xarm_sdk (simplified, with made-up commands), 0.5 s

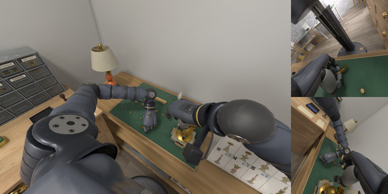R 339 94 272, 19 4 -98, 21 97 8, 16, tips 15 25 125, 15 68 126, 6 44 74, -10 40 66, -21 39 59. L 367 247 13, 0 0 -100, 81 59 0, 0, tips 17 -36 105, 19 -56 107, 6 -44 67, -10 -42 59, -22 -41 54. Base. Camera 113 51 612, 55 44 -71, 63 -78 0
right.set_servo_cartesian([338.9, 94.4, 271.9, 175.3, 10.0, 166.9])
right.set_gripper_position(139)
right.move_thumb(14.9, 25.3, 124.7)
right.move_index(14.8, 68.2, 125.9)
right.move_middle(6.0, 43.7, 74.1)
right.move_ring(-9.8, 40.2, 65.8)
right.move_little(-20.9, 39.3, 59.4)
left.set_servo_cartesian([367.2, 247.2, 12.9, 179.9, -0.1, 126.3])
left.set_gripper_position(0)
left.move_thumb(17.4, -36.2, 105.5)
left.move_index(18.6, -56.0, 107.3)
left.move_middle(6.5, -44.3, 66.6)
left.move_ring(-9.8, -41.7, 59.2)
left.move_little(-21.6, -40.5, 53.9)
base.move(0.0, 0.0, 0.0)

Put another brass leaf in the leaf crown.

right.set_servo_cartesian([338.9, 94.5, 271.8, 175.3, 10.0, 166.9])
right.set_gripper_position(135)
right.move_thumb(15.1, 25.4, 124.7)
right.move_index(15.5, 68.4, 126.0)
right.move_middle(6.0, 43.8, 74.1)
right.move_ring(-9.9, 40.4, 66.6)
right.move_little(-21.5, 39.2, 59.0)
left.set_servo_cartesian([367.8, 247.7, 46.7, 179.9, -0.1, 126.3])
left.move_thumb(17.5, -37.3, 105.0)
left.move_index(19.0, -54.6, 106.7)
left.move_middle(6.5, -44.4, 67.2)
left.move_ring(-9.8, -41.7, 60.1)
left.move_little(-21.0, -40.3, 53.9)
